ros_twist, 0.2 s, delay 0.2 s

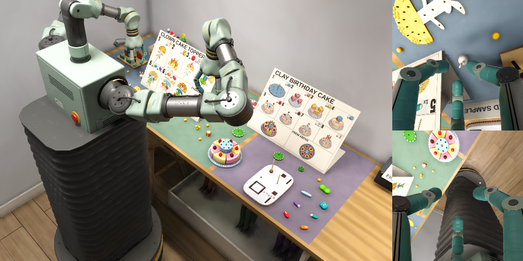R 331 -328 1172, 1 0 -100, -100 -5 -1, 53, tips 0 -35 147, 30 17 147, -30 18 146. L 528 348 882, -5 -16 -99, -6 99 -15, 30, tips 0 23 147, 20 -11 147, -20 -11 147. Base. Camera -539 -1024 2018, 55 48 -68, 69 -73 4

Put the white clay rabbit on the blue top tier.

right_twist: {linear: {x: -0.001, y: -0.002, z: 0.000}, angular: {x: 0.00, y: 0.00, z: 0.00}}
right_gripper: {position: 0.053}
right_thumb: {thumb_x: 0.000, thumb_y: 0.000, thumb_z: 0.000}
right_index: {index_x: 0.000, index_y: 0.000, index_z: 0.000}
right_middle: {middle_x: 0.000, middle_y: 0.000, middle_z: 0.000}
left_twist: {linear: {x: 0.003, y: -0.004, z: -0.003}, angular: {x: 0.00, y: -0.02, z: 0.00}}
left_gripper: {position: 0.031}
left_thumb: {thumb_x: 0.000, thumb_y: 0.000, thumb_z: 0.000}
left_index: {index_x: 0.000, index_y: 0.000, index_z: 0.000}
left_middle: {middle_x: 0.000, middle_y: 0.000, middle_z: 0.000}
cmd_vel: {linear: {x: 0.000, y: 0.000}, angular: {z: 0.00}}
